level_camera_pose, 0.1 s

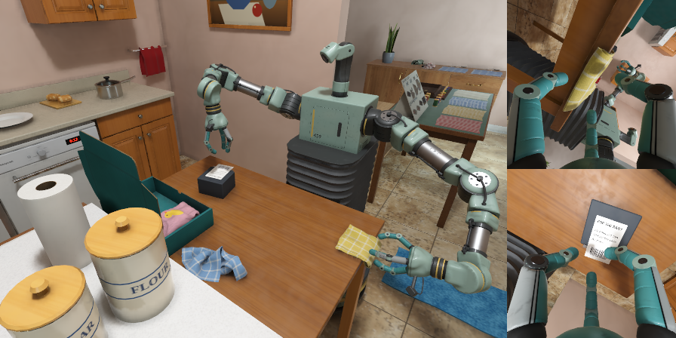R -138 527 1093, 14 98 -11, -78 18 60, 45, tips 0 -31 147, 26 15 147, -26 15 147. L 388 701 690, -78 18 60, -60 -50 -63, 79, tips 0 48 147, 42 -24 147, -41 -24 147. Base. Camera 710, -1 50 87, 100 1 0
R466632523514598489422518560045t500500500i500500500m500500500 L597675423422518560440450437079t500500500i500500500m500500500 B500500500

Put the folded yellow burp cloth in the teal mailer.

Ri501500500 L593676426421512561442450435080
